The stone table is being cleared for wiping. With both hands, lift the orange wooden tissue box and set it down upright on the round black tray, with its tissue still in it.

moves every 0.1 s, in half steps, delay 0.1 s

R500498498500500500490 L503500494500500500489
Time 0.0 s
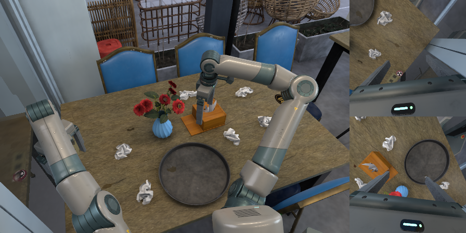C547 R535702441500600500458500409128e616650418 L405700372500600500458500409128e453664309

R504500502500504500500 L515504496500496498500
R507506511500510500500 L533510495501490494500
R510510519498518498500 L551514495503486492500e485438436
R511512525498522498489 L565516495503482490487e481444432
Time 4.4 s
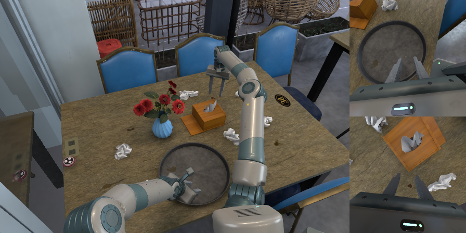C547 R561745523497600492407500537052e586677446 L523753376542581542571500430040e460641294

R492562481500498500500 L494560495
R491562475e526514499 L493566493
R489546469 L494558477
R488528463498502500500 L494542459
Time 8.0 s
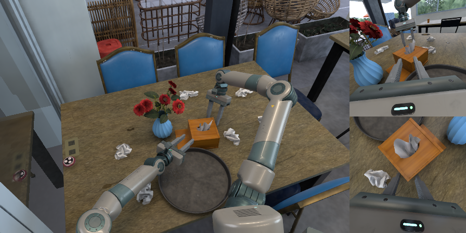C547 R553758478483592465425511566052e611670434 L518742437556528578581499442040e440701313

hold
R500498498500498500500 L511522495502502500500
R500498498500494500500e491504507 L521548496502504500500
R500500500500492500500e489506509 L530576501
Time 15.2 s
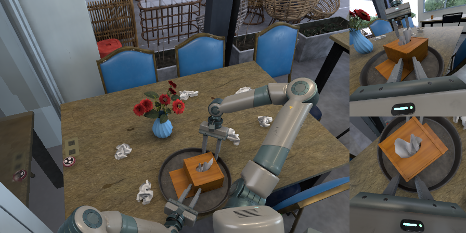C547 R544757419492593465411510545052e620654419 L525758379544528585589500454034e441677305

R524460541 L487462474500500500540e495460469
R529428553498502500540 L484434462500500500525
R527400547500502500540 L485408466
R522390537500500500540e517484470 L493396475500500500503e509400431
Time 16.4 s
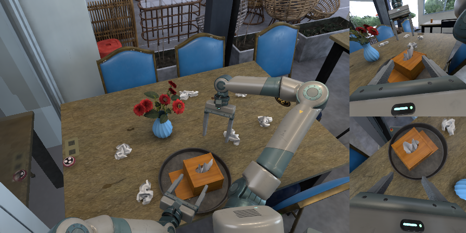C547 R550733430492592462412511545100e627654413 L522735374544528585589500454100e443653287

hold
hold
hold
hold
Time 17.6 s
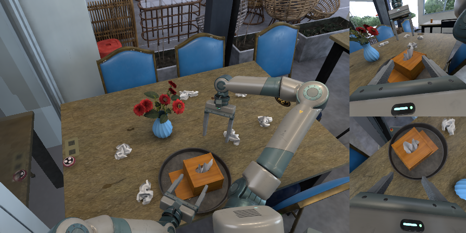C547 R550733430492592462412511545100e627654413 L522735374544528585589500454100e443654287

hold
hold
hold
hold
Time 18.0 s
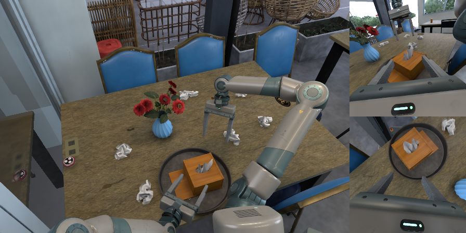C547 R550733430492592462412511545100e627654413 L522735374544528585589500454100e443654287

hold
hold
hold
hold
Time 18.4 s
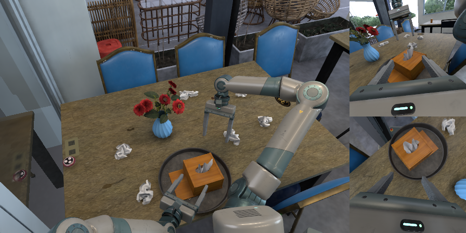C547 R550733430492592462412511545100e627654413 L522735374544528585589500454100e443654287

done
